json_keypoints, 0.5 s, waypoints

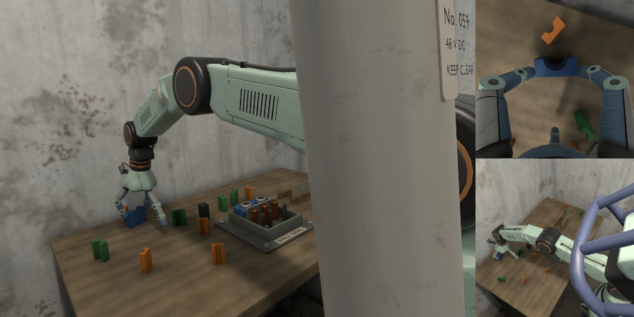R 715 63 46, 19 8 -98, -24 -96 -13, 116, tips 0 -42 146, 39 23 147, -96 56 128. Base. Camera -123 319 397, 77 -59 -24, -62 -78 -6
{"arm": {"points": [692.8, 53.0, 163.2, 731.6, 128.1, 54.2, 699.0, -2.8, 37.2], "thumb": [0.0, -41.5, 146.0], "index": [38.9, 23.0, 146.6], "middle": [-96.1, 55.7, 127.9]}, "base": [0.0, 0.0, 0.000]}

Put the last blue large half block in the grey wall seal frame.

{"arm": {"points": [692.7, 53.0, 163.3, 729.3, 119.1, 53.1, 701.3, 6.4, 38.5], "thumb": [0.0, -21.9, 142.8], "index": [36.3, 18.8, 146.1], "middle": [-97.4, 56.4, 126.0]}}
